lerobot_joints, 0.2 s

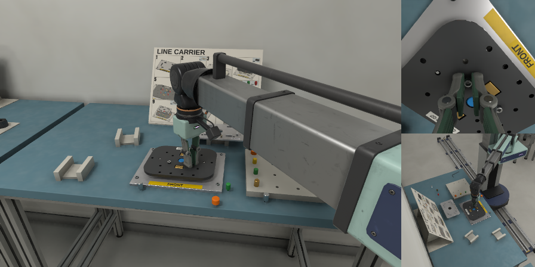R joints 54 90 142 142 0 -90 168, 491 -600 892, -1 0 -100, 66 75 0, 9. Torso joints 630. Base. Camera 385 -22 1279, 12 -88 -46, -99 -14 0
{"j1.pos": 53.6, "j2.pos": 90.0, "j3.pos": 142.4, "j4.pos": 142.4, "j5.pos": -0.2, "j6.pos": -90.2, "j7.pos": 168.1, "grip.pos": 9, "t1.pos": 629.9, "forward.pos": 0.0, "left.pos": 0.0, "turn_left.pos": 0.0}

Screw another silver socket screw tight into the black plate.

{"j1.pos": 53.6, "j2.pos": 90.1, "j3.pos": 142.5, "j4.pos": 142.5, "j5.pos": -0.2, "j6.pos": -90.4, "j7.pos": 166.3, "grip.pos": 24, "t1.pos": 630.1, "forward.pos": -0.2, "left.pos": 0.0, "turn_left.pos": 0.0}
